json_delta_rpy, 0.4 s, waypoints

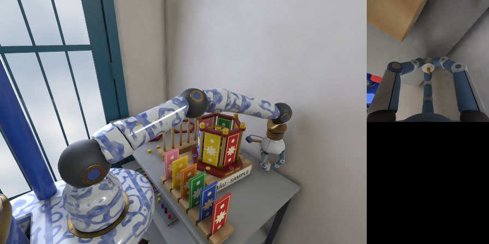R 699 -138 39, 9 0 -100, 99 5 9, 22, tips 0 -19 146, 17 9 146, -17 10 146. Base. Camera 52 -404 542, 53 72 -46, 81 -58 2

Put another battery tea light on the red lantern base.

{"arm": {"position": {"x": 0.0, "y": 0.0, "z": 90.0}, "rotation": {"roll": -0.2, "pitch": 0.5, "yaw": 0.2}, "grip": 0.04, "thumb": {"thumb_x": 0.0, "thumb_y": 12.6, "thumb_z": -5.7}, "index": {"index_x": -15.0, "index_y": -9.0, "index_z": -8.4}, "middle": {"middle_x": 14.7, "middle_y": -8.9, "middle_z": -8.7}}, "base": {"forward": 0.6, "left": -0.3, "turn_left": 0.0}}
